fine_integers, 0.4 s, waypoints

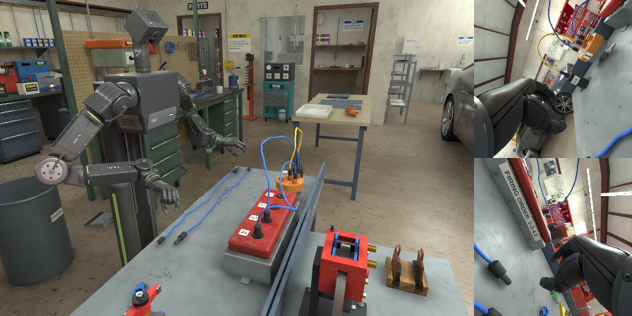R 322 -274 122, 40 -49 -77, 90 5 43, 20, tips 13 17 105, 13 62 105, 5 37 63, -8 34 56, -18 33 50. L 345 320 138, 50 39 -77, -84 3 -54, 36, tips 13 -15 104, 20 -64 105, 5 -63 105, -8 -34 55, -18 -32 50. Base. Camera 892 -1021 647, -37 86 -35, 92 38 -2
32195,-27433,12160,17949,16777,-647,2032,1291,1656,10460,1289,6227,10502,513,3669,6260,-847,3397,5573,-1796,3291,5027,34470,32045,13777,-18104,16557,-1471,3619,1269,-1487,10436,1999,-6401,10504,516,-6332,10518,-807,-3387,5548,-1786,-3242,4977,0,0,0

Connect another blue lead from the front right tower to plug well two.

28746,-27764,5417,17131,16557,-7483,2057,1308,1659,10465,1274,6244,10503,578,3674,6277,-850,3403,5579,-1734,3250,4975,28917,34491,5522,-17541,16571,6189,3641,1281,-1467,10436,2057,-6408,10503,519,-6256,10520,-815,-3388,5465,-1769,-3244,4987,-11,-7,0
